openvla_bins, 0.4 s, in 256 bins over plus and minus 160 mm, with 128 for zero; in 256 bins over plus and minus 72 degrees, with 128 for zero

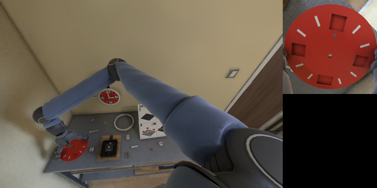R -479 381 738, -1 77 64, -77 40 -50, 152, tips 0 -99 172, 15 99 173, -15 99 172. Base. Camera 842, 0 -77 -63

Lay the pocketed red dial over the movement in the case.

198 117 127 128 142 139 255 128 128 128 128 128 128 128 128 128 128 128 128
